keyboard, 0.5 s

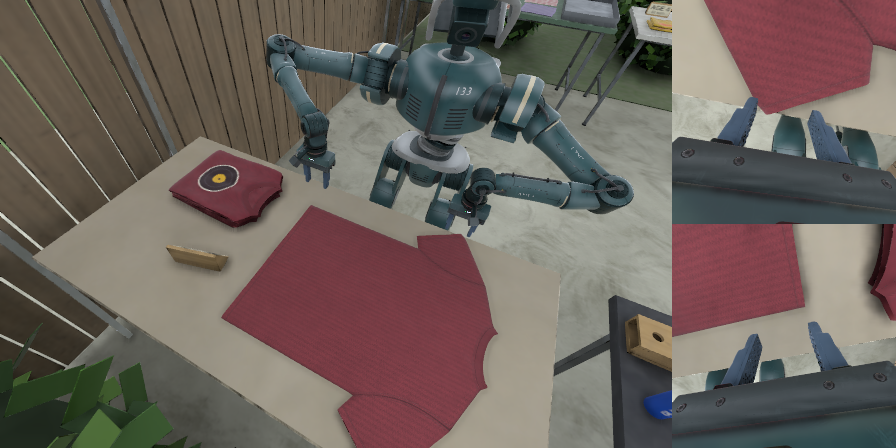R -47 703 770, 1 100 1, -88 1 47, 56. L 419 793 650, 1 100 1, -88 0 47, 61. Base. Camera 1661, 2 77 64, 100 -2 0

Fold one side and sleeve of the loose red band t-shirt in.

R> a5 f80 w5 x5 L> d1 f18 w2 x11
